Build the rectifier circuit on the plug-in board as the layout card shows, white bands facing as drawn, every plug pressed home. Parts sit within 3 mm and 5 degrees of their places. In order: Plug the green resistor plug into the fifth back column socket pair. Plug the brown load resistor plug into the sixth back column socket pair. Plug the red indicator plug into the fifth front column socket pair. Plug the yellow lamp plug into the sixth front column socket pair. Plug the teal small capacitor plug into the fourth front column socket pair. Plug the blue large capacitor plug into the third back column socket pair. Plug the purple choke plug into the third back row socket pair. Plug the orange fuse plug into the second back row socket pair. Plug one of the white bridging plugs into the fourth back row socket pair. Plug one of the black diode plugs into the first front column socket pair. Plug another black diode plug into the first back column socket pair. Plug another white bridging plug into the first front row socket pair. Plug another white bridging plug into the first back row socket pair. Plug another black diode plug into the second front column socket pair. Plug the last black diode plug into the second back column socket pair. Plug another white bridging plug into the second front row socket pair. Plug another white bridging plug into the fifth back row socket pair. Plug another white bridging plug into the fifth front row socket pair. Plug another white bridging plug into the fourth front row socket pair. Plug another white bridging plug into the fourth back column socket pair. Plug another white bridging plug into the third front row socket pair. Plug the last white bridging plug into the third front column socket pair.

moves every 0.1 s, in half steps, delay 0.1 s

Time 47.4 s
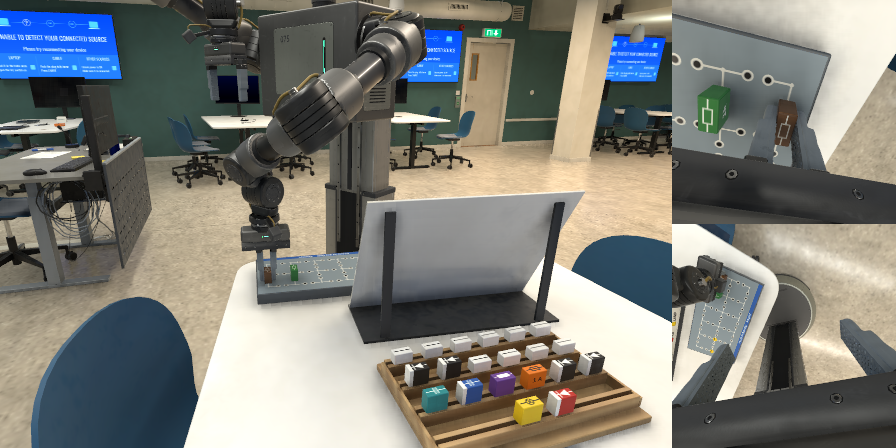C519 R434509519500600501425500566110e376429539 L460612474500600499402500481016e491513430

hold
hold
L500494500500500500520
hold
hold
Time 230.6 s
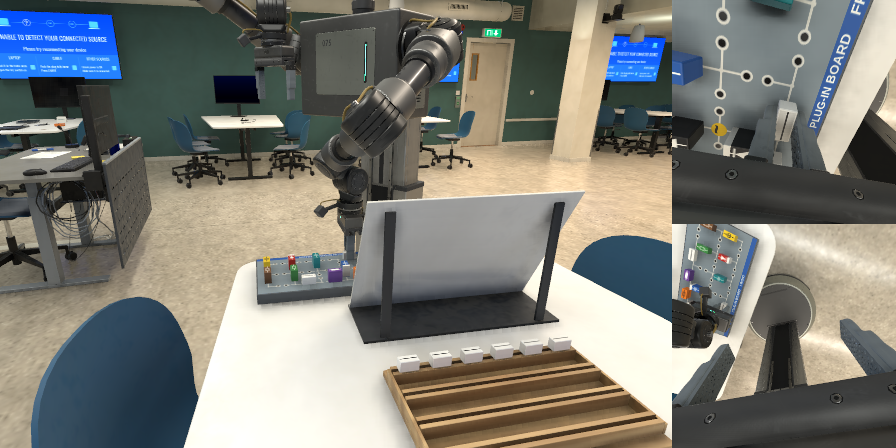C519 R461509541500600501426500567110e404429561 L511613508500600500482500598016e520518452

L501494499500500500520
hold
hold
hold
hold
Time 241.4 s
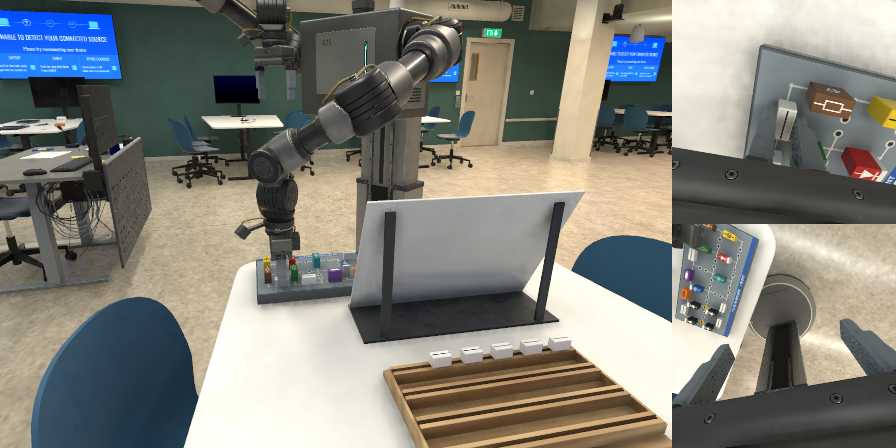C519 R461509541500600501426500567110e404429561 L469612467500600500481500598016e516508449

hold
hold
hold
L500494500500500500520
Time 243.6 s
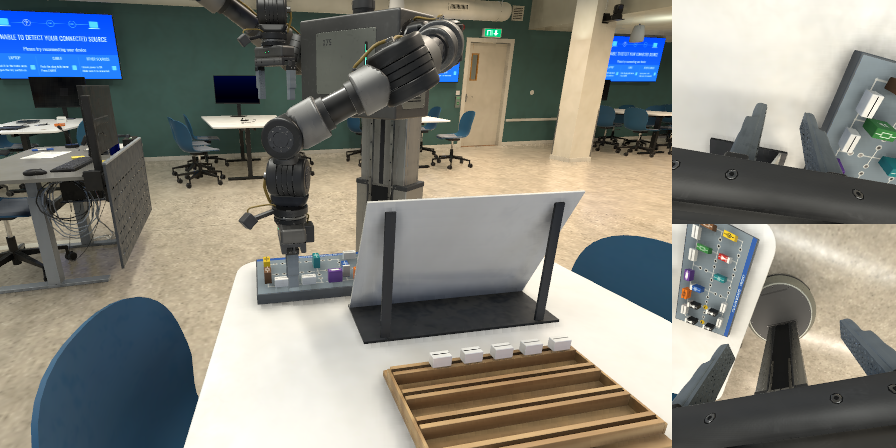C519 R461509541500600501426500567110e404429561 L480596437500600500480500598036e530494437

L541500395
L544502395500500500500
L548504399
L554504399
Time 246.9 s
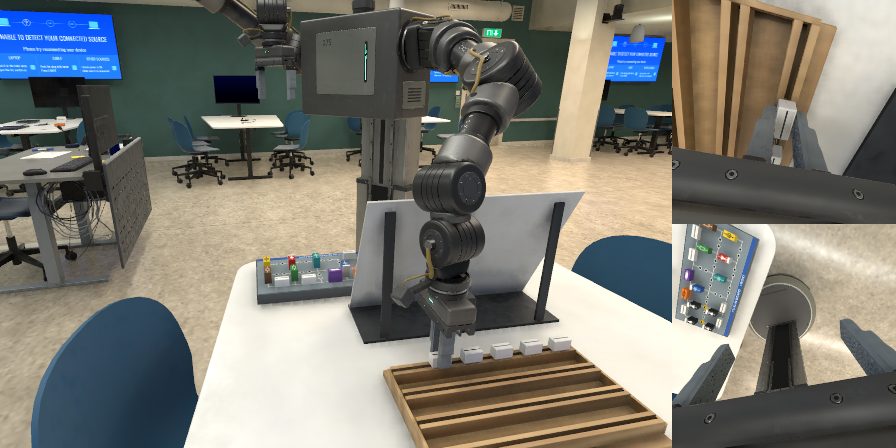C519 R461509541500600501426500567110e404429561 L545610393500600500481500598016e571499431

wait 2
L500472500
L493442496
L466420486
L436422480
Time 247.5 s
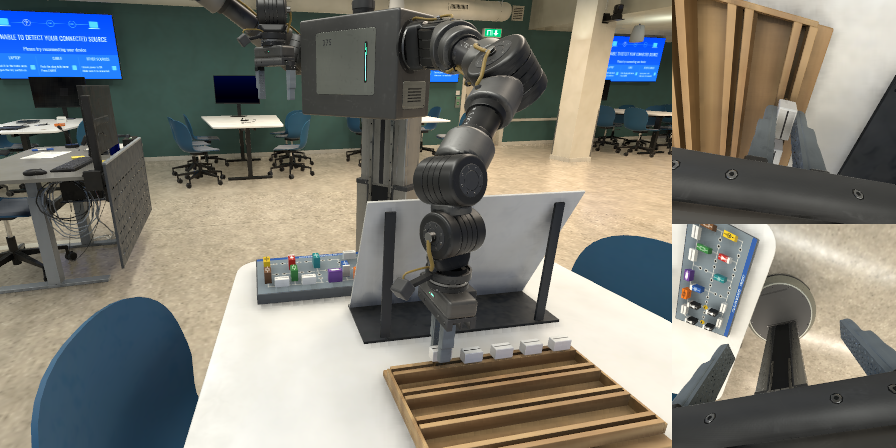C519 R461509540500600501426500567110e404429561 L544605393500600500481500598016e573495430

L405436475501500499500
L391456478503500497500
L381476491
L383486506500500497500
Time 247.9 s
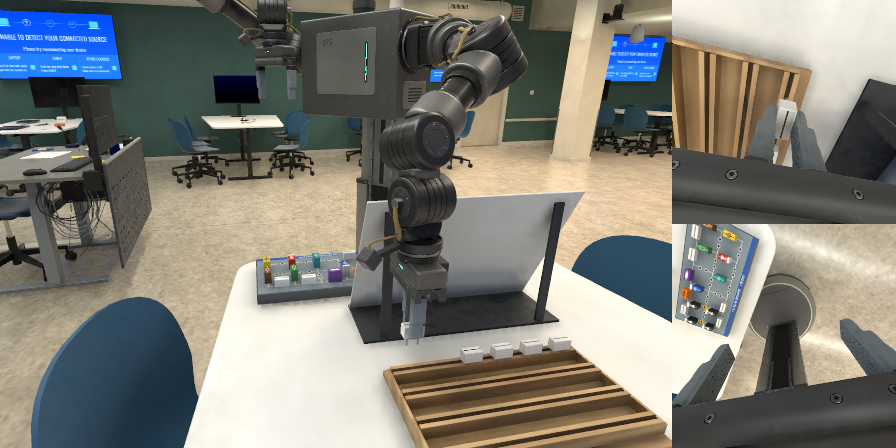C519 R461509541500600501426500567110e404429561 L528593388500600501481499598016e560490429

L390498530
L396502553
L409508574
L419508589e473492505
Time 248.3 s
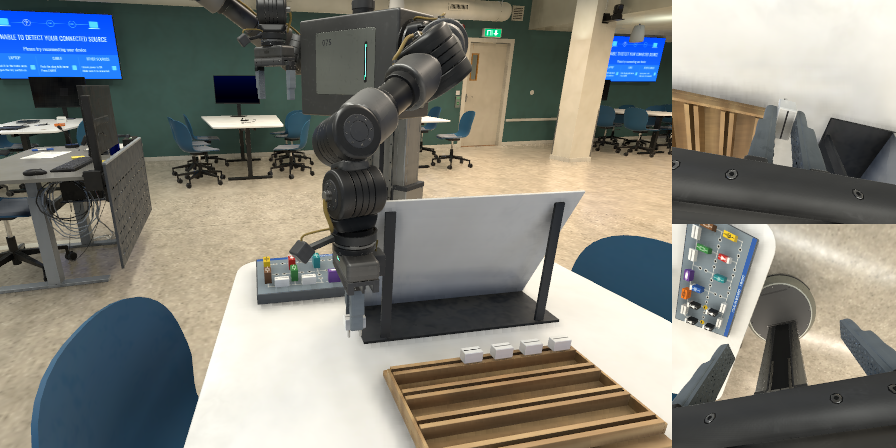C519 R461509541500600501426500567110e404429561 L506591393502600501480499598016e541491433

L434510600
L441506607501498501500
L451506611
L455504612501500501500
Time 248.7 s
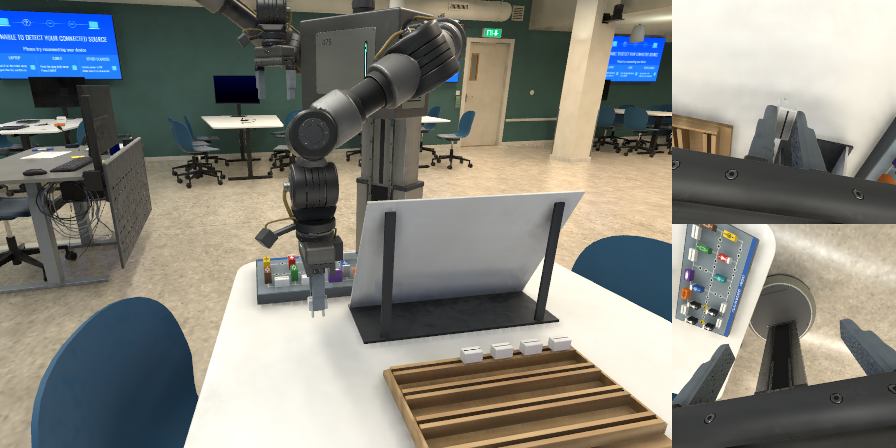C519 R461509540500600501426500567110e404429561 L491593412502600501480500598016e537490434

L459502614
L461500615
L464500615500500500500
L464500618
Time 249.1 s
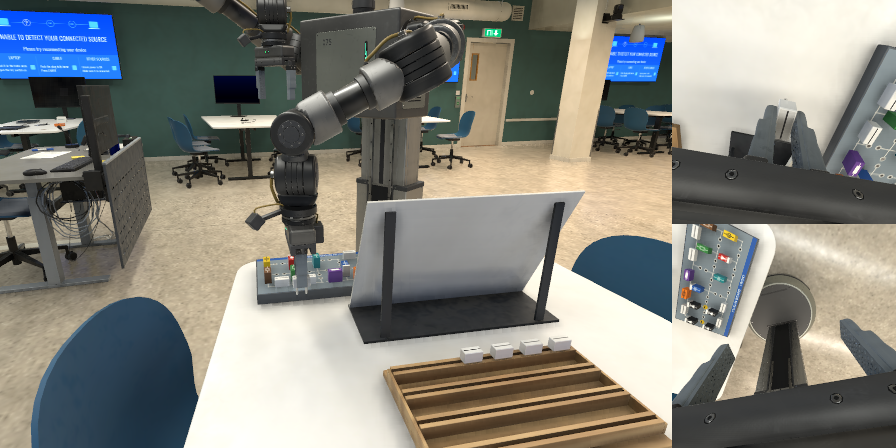C519 R461509540500600501426500567110e404429561 L483594435501600501480499598016e534492435

L466498615
L465498619500502500500
L467498618499502501500e443510531
L465498617
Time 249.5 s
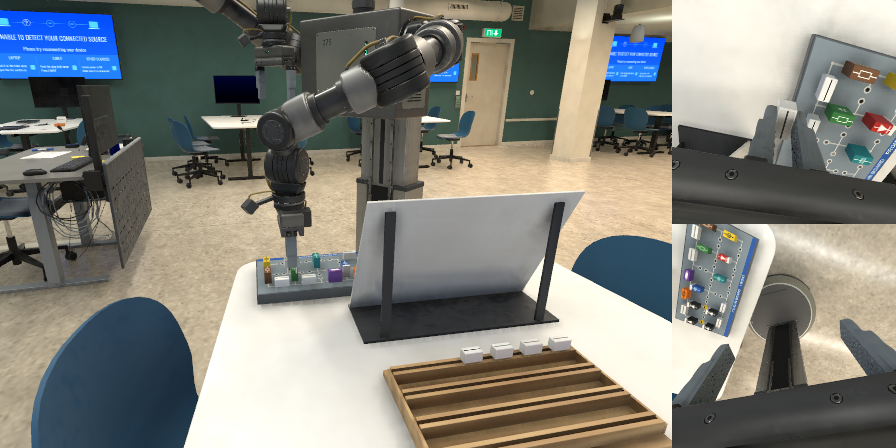C519 R461509541500600501426500567110e404429561 L476593458501600501480500598016e526495440

L466498615
L464500615
L465504611
L468510600
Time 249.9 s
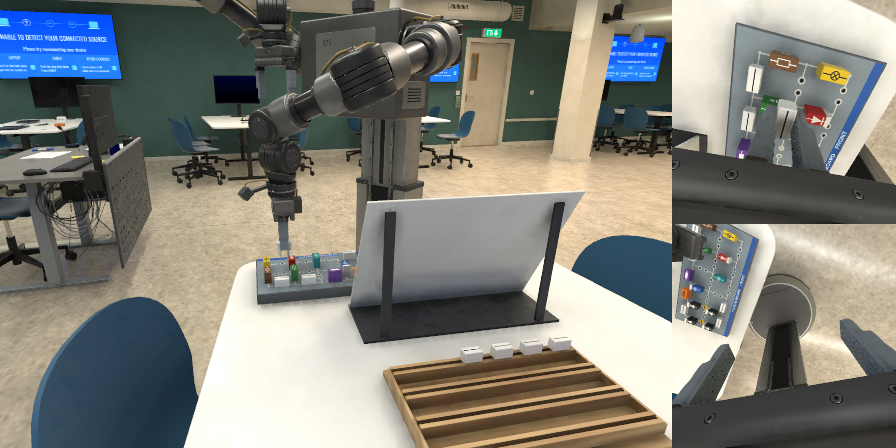C519 R461509541500600501426500567110e404429561 L469593481500600500481500598016e512498448

L473520580
L482526553500502500500
L492520526
hold
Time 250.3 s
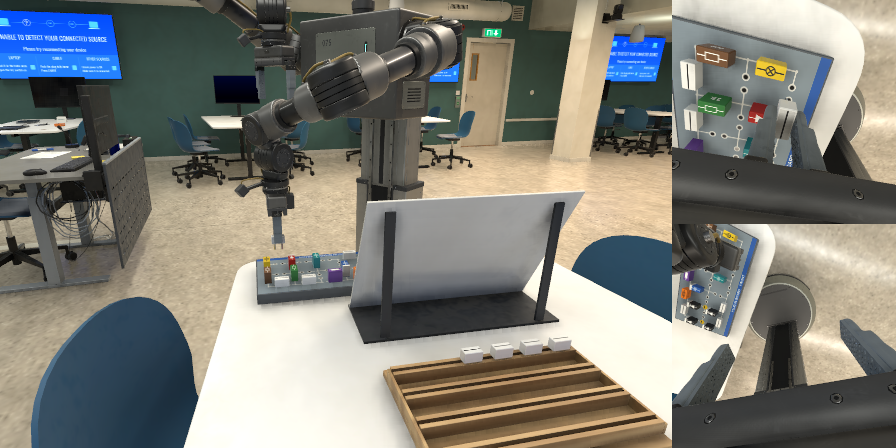C519 R461509541500600501426500567110e404429561 L464597498500600500481500598016e502503459

hold
hold
hold
L499518501500498500500
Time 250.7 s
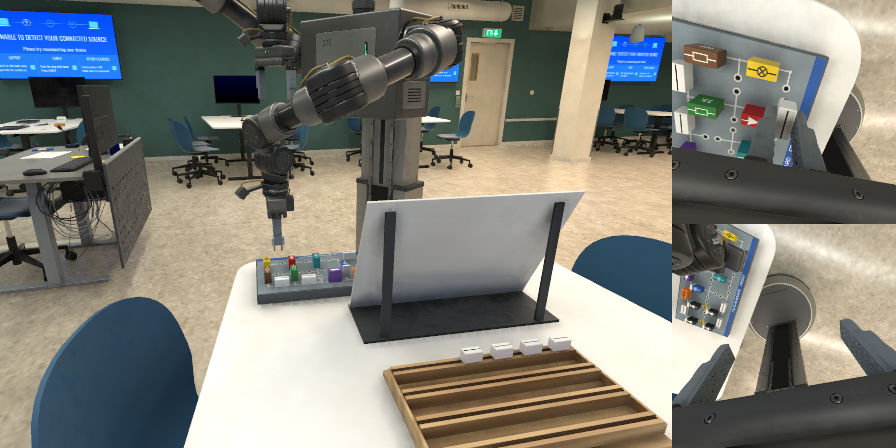C519 R461509540500600501426500567110e404429561 L464598499500600500482500598016e502503459

L500536500
L500552500
L500554500
L500546500
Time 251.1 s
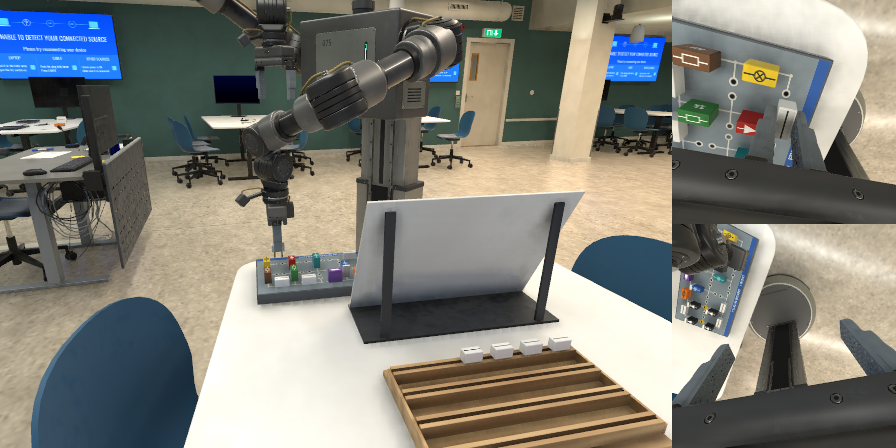C519 R461509541500600501426500567110e404429561 L463605499501600500481500598016e502509462

L500536500499500501500
L500526500
L500522500
L499518499
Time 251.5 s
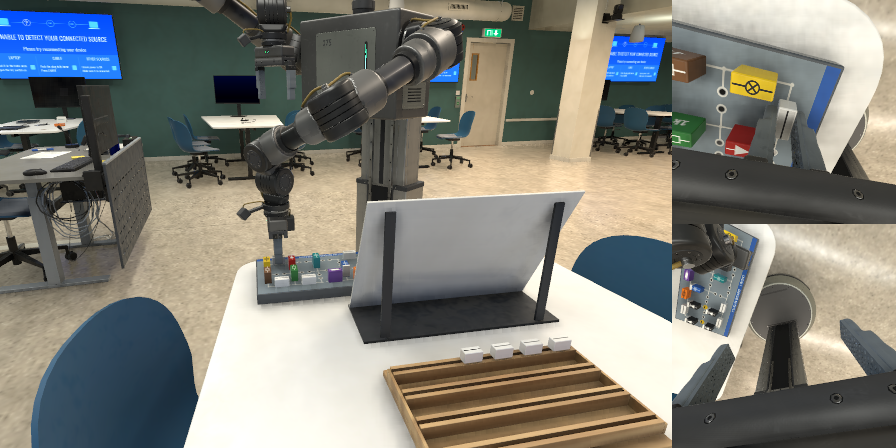C519 R461509541500600500426500567110e404429561 L463612499500600500481500598016e502513463

L499520499
L499520499
L499518499
L499510499
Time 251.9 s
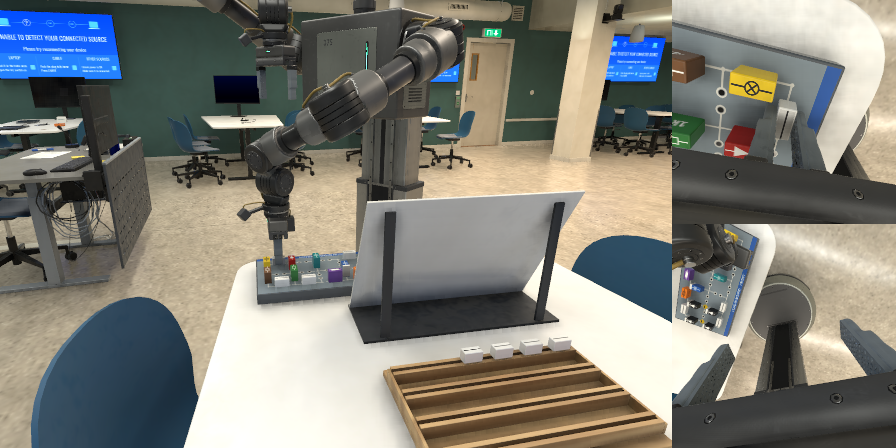C519 R462509541500600500426500567110e404429561 L463612499500600500481500598016e502513464

L499500499
L499498499
hold
hold
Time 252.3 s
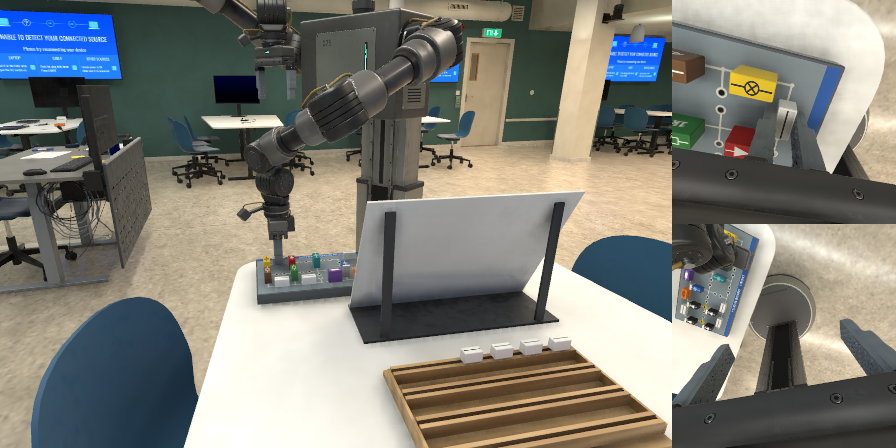C519 R461509541500600501426500567110e404429561 L463612499500600500481500598016e502513463

L499496499
L499494499
hold
hold
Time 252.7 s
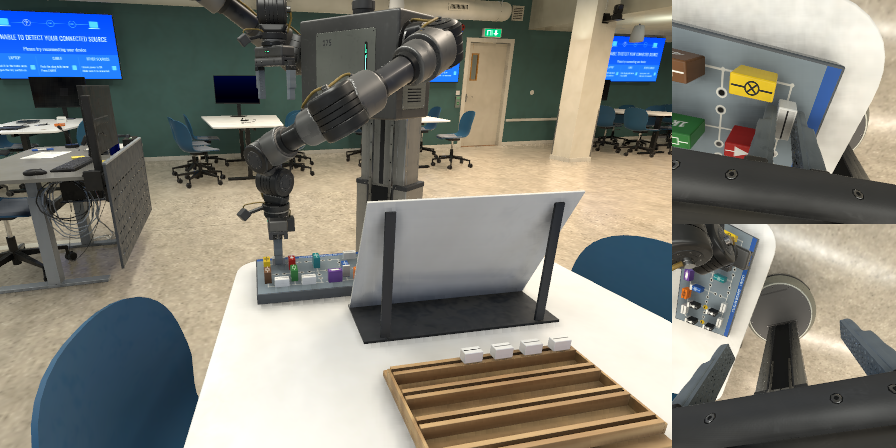C519 R461509541500600501426500567110e404429561 L463612499500600500481500598016e503513463

hold
L499494499500498500520
hold
hold
L499494499500500500500
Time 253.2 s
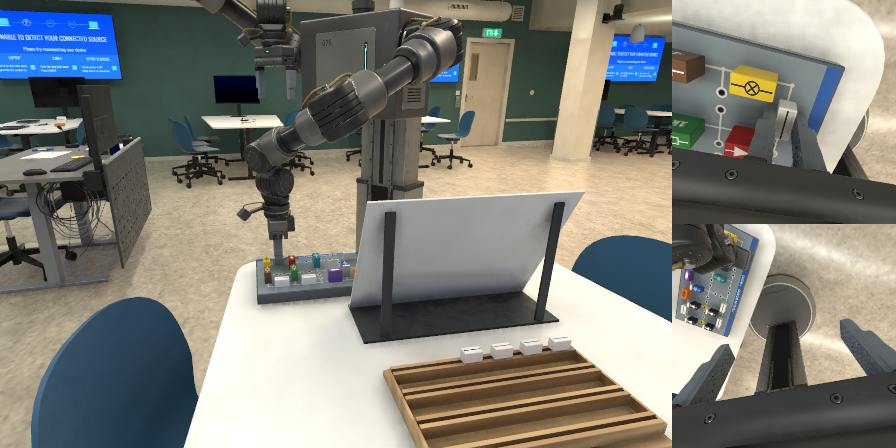C519 R461509541500600501426500567110e404429561 L463612499500600500480500598024e503513463

hold
L501500501
L503486497
L506462491
L512440467499498501500
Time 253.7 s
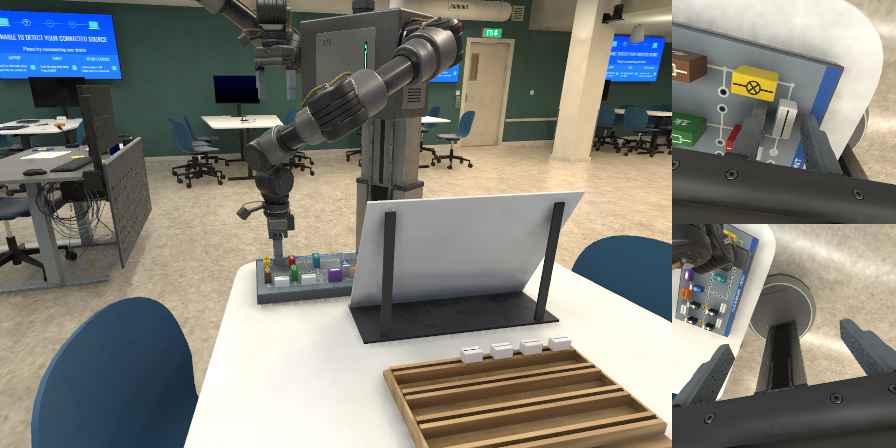C519 R461509541500600501426500567110e404429561 L464610499500600500481500598036e503512463

L527436437499496504500e536442440
L535438409499494504500e557440427
L538446398499494504500
L536454393499494501500
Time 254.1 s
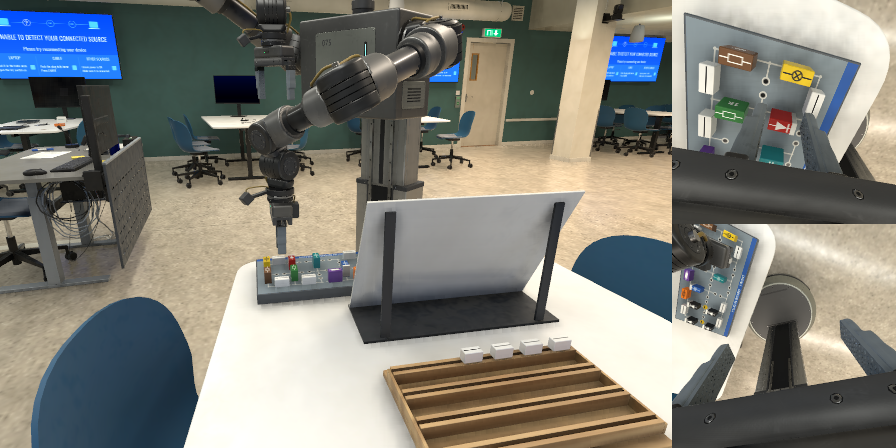C519 R461509541500600500426500567110e404429561 L468598488498600499478501598036e509502452

L534462391500494500500
L532468386
L532476386503496500500
L534482385
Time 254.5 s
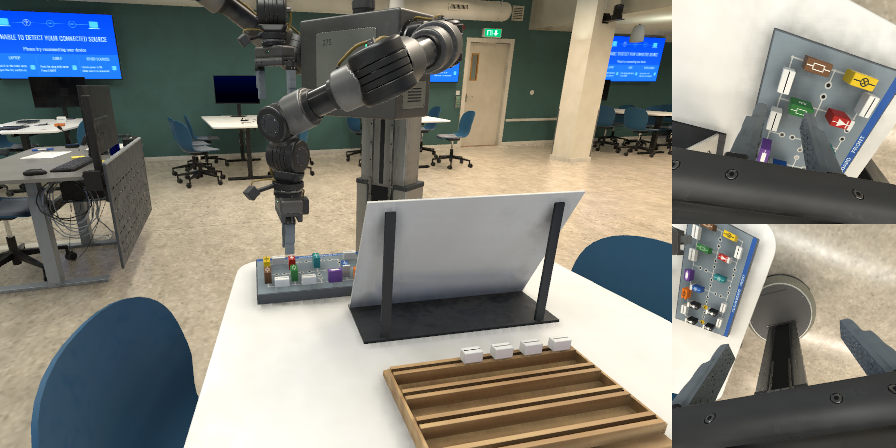C519 R461509541500600501426500567110e404429561 L474590466497600498475501597036e524494440

L535488383503496500500
L532494384
L533498382504498499500
L535504383506498497500
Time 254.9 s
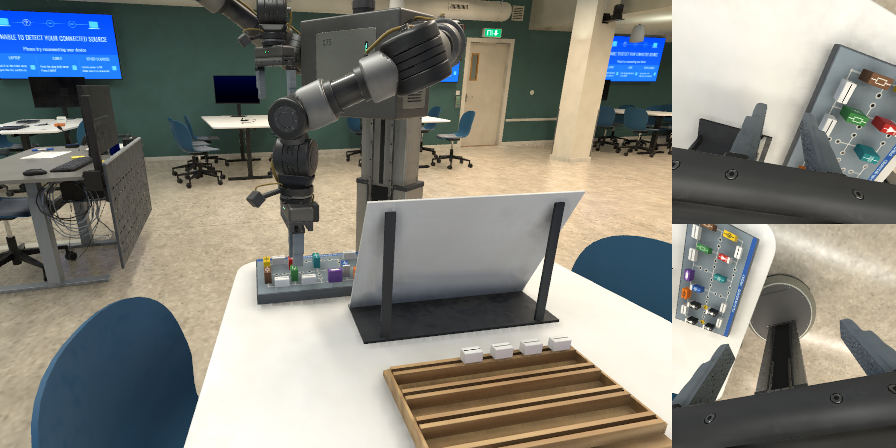C519 R461509540500600501426500567110e404429561 L481588443497600500473499596036e536489434

L539508385506498497500
L542514390504500496500
L548518390504500496500
L553522396504500496500
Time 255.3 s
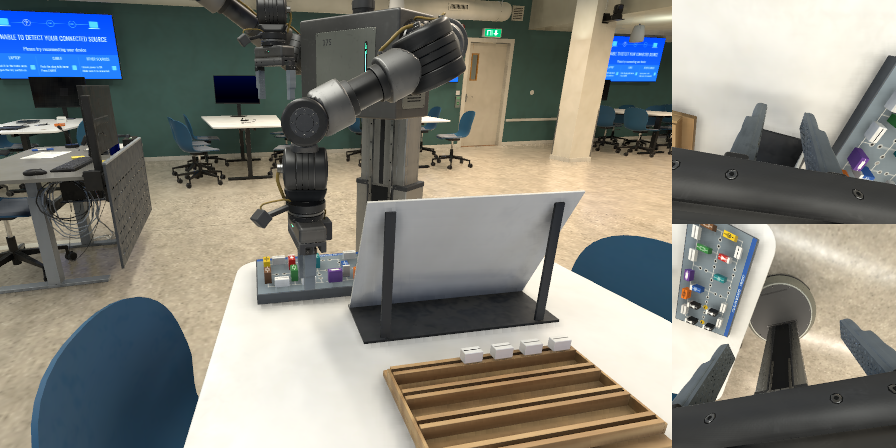C519 R461509540500600501426500567110e404429561 L490590417500600505472495596036e539490433

L562524401504502496500
L574524410503502497500
L585524418503504497500
L597522435
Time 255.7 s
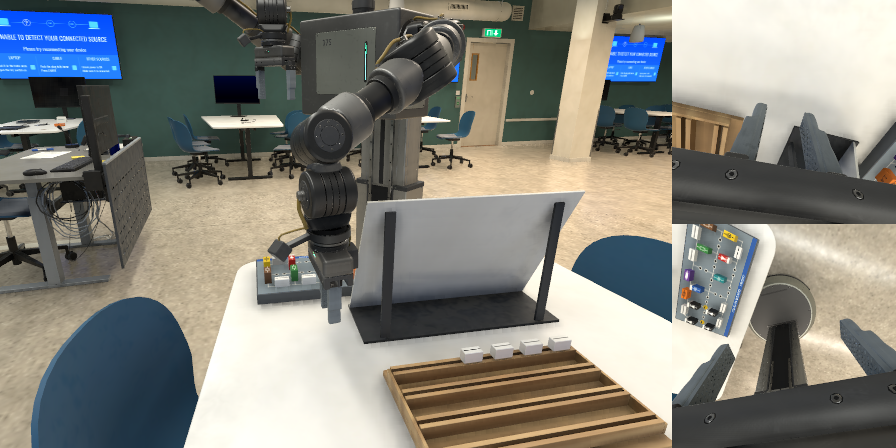C519 R461509541500600501426500567110e404429561 L501594400502600508473493596036e536494435

L608516449500506497500
L618510470497504497500
L620502485494506500500
L619496501494504503500
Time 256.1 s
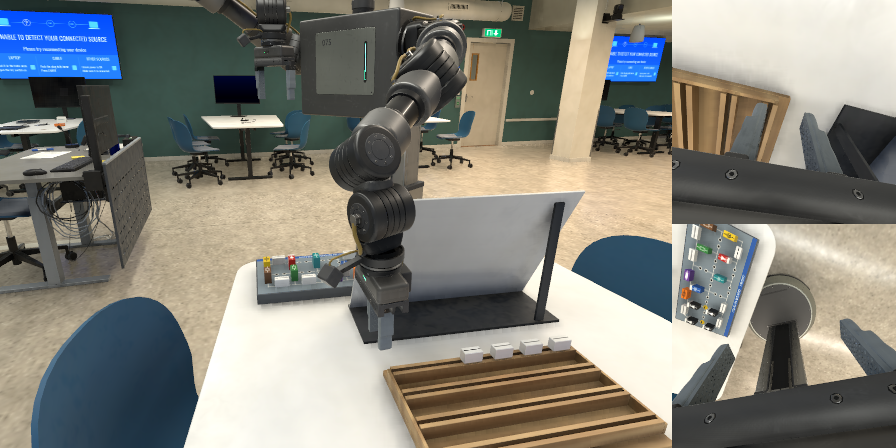C519 R461509540500600501426500567110e404429561 L522597390504600509476492597036e544497433

L620494514493504504500
L616498524493504504500e644464495
L607500528493504504500
L588512530494504503500
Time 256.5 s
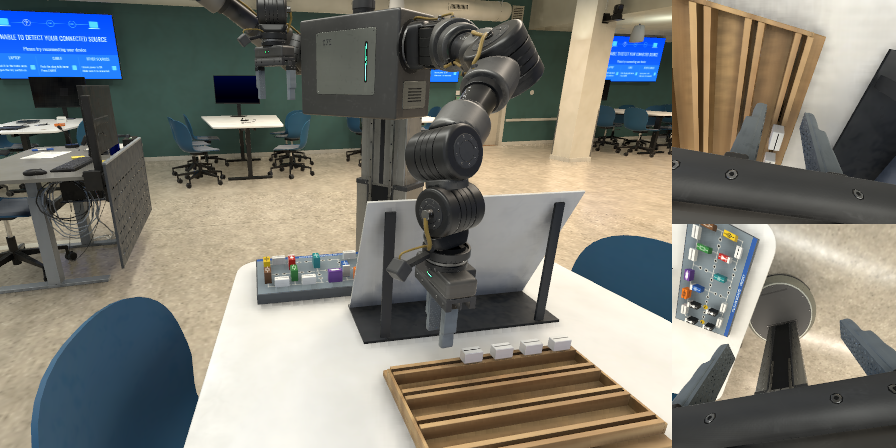C519 R461509540500600501426500567110e404429561 L545597391502600504479497598036e573490429

L560526522494502503500
L533530512
L513518504
hold
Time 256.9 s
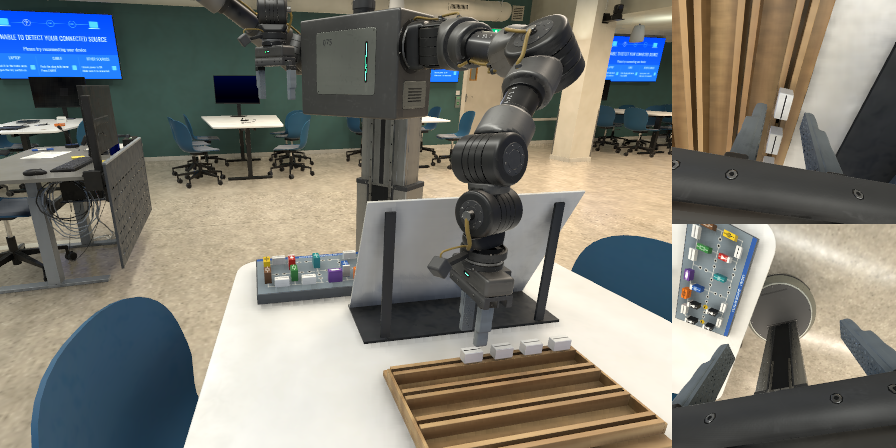C519 R461509541500600501426500567110e404429561 L559601396500600500481500598036e588489432

hold
hold
hold
hold
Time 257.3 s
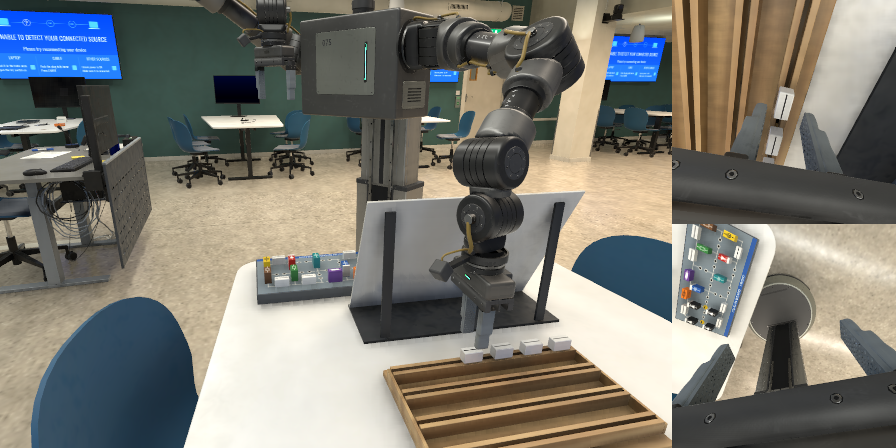C519 R461509541500600501426500567110e404429561 L559601396500600500481500598036e588490432

L499520499
L499540499
L499548501
L500540500
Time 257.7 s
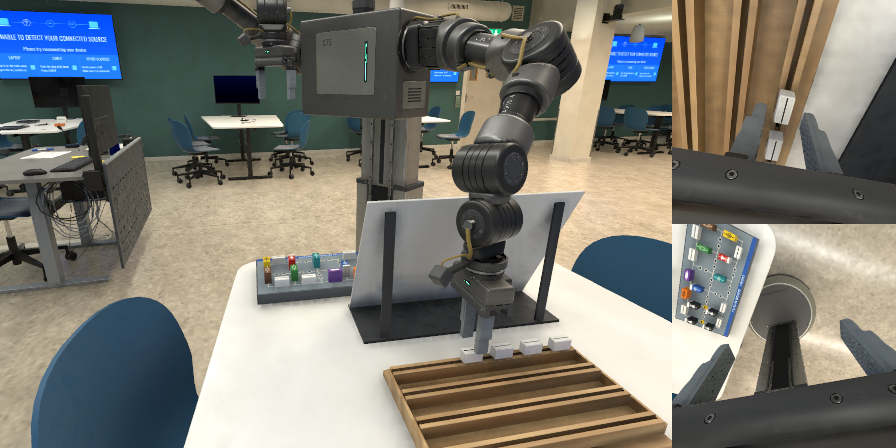C519 R461509541500600501426500567110e404429561 L559605396500600500481500598036e586492432

L500524500
hold
hold
L499498501500500500464
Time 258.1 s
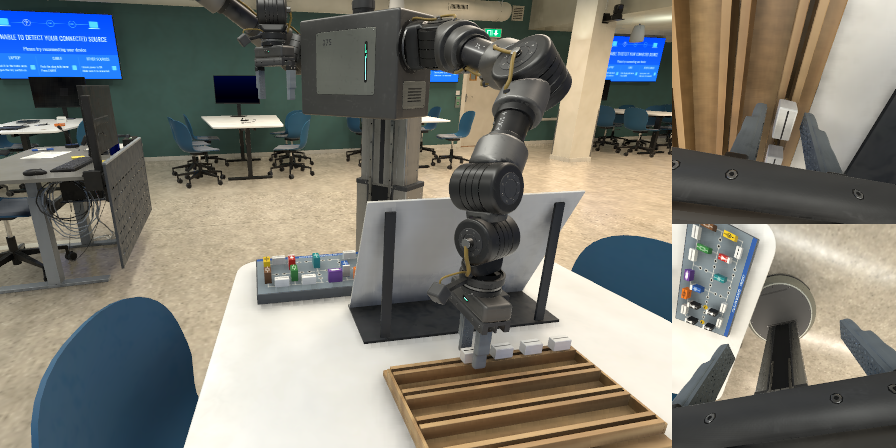C519 R461509540500600501426500567110e404429561 L559611396500600500481500598036e584496432

hold
hold
hold
hold
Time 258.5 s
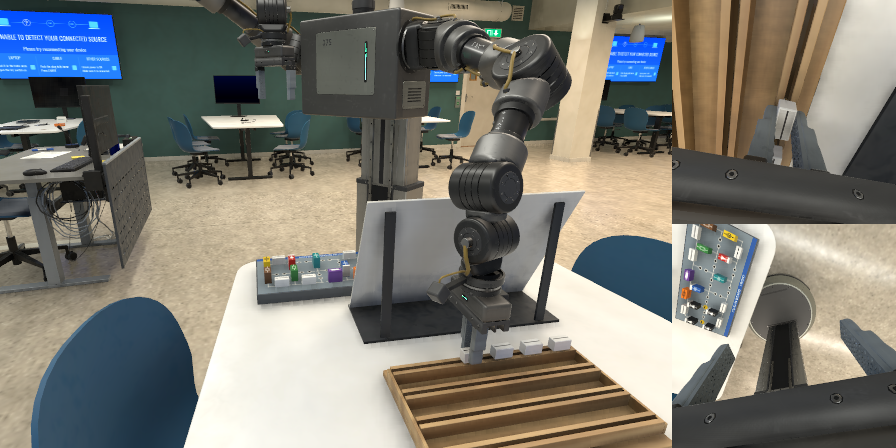C519 R461509541500600501426500567110e404429561 L559610396500600500481500598016e583496432

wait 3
L499472499
L490446496
L460426484
L430428474501498499500
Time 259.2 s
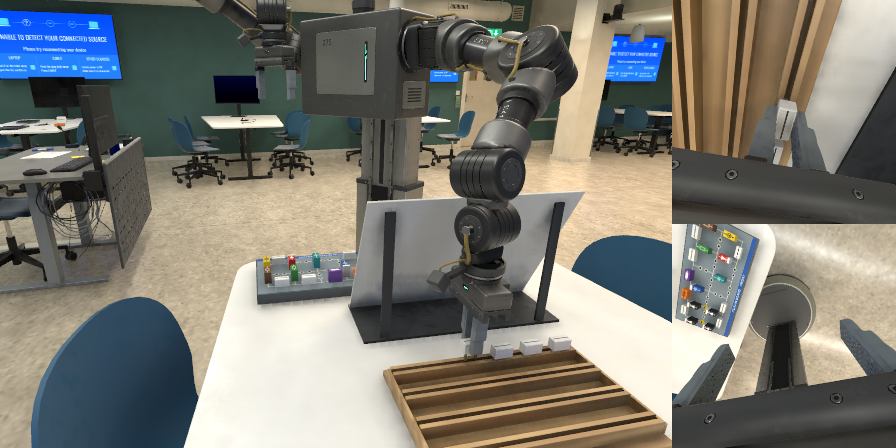C519 R461509540500600501426500567110e404429561 L558604395500600500481500598016e585493432

L408432466503496497500
L402440466503496497500
L396446469503496497500
L395450476
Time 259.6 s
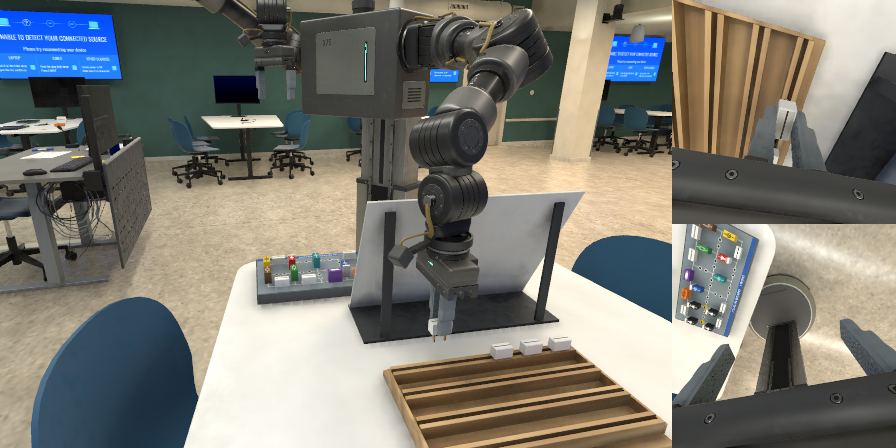C519 R461509540500600501426500567110e404429561 L540591389501600502479499598016e573487429

L391456486500496497500
L391462495500496497500
L384468508
L387474524501498499500
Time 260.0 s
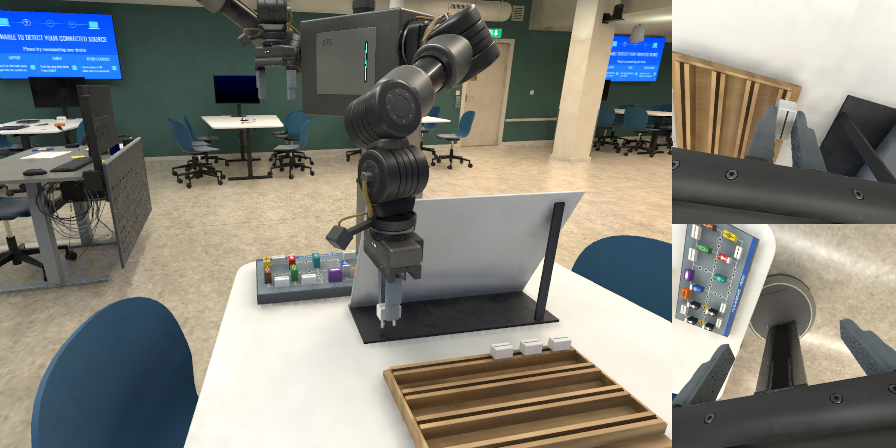C519 R461509541500600501426500567110e404429561 L515582387502600503476498597016e546486431

L395484548
L408494569
L426504587499500501500
L441508599
